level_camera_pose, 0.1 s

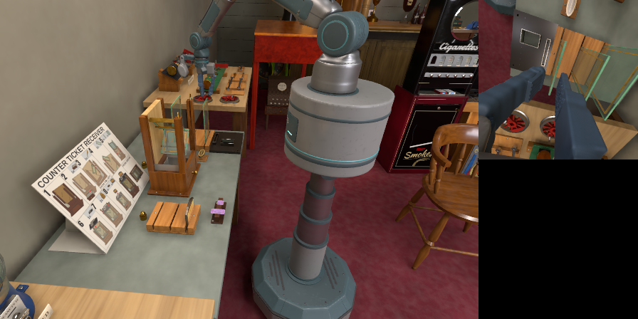R -167 468 1388, 1 100 0, -100 1 8, 22. Base. Camera 743, 1 52 85, 100 -2 0
R458617597501600500400501508022 B500500500

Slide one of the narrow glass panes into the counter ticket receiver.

R458620597502600500400502509022
